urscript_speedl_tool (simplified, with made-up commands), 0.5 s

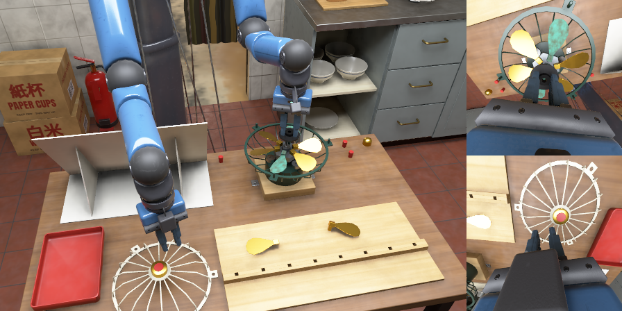R -151 782 584, 8 99 -6, -90 4 -43, 21. L 146 714 900, 1 100 -1, -97 1 23, 22. Base. Camera 901, -1 67 75, 100 1 0

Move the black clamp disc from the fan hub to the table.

right: speedl(in_tool([-0.113, -0.272, -0.086, 0.12, -0.25, 0.50]), a=5)
right: rq_move(202)
left: speedl(in_tool([-0.177, -0.166, -0.012, 0.07, 0.07, -0.31]), a=5)
left: rq_move(255)
set_base([0.000, 0.000, 0.000])
